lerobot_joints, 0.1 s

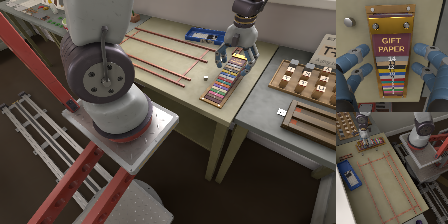R joints 23 25 128 0 27 67, 693 -166 828, 0 0 -100, 0 -100 0, 70, tips 19 -43 146, 18 43 146, -18 43 145, -18 -43 145. Torso joints 351. Base. Camera 175 -313 1225, 43 44 -78, 60 -79 -11
{"j1.pos": 22.9, "j2.pos": 25.4, "j3.pos": 127.6, "j4.pos": -0.1, "j5.pos": 27.0, "j6.pos": 67.4, "grip.pos": 55, "thumb_x.pos": 18.7, "thumb_y.pos": -43.0, "thumb_z.pos": 145.8, "index_x.pos": 18.4, "index_y.pos": 43.0, "index_z.pos": 145.5, "middle_x.pos": -18.4, "middle_y.pos": 43.2, "middle_z.pos": 145.3, "ring_x.pos": -18.4, "ring_y.pos": -43.1, "ring_z.pos": 145.3, "t1.pos": 350.6, "forward.pos": 0.0, "left.pos": 0.0, "turn_left.pos": 0.0}

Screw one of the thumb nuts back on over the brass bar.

{"j1.pos": 22.9, "j2.pos": 25.3, "j3.pos": 127.6, "j4.pos": -0.1, "j5.pos": 27.0, "j6.pos": 67.4, "grip.pos": 54, "thumb_x.pos": 18.7, "thumb_y.pos": -41.6, "thumb_z.pos": 143.3, "index_x.pos": 18.4, "index_y.pos": 41.4, "index_z.pos": 143.0, "middle_x.pos": -18.4, "middle_y.pos": 41.2, "middle_z.pos": 142.9, "ring_x.pos": -18.4, "ring_y.pos": -41.0, "ring_z.pos": 142.8, "t1.pos": 350.7, "forward.pos": 0.1, "left.pos": 0.3, "turn_left.pos": 0.0}
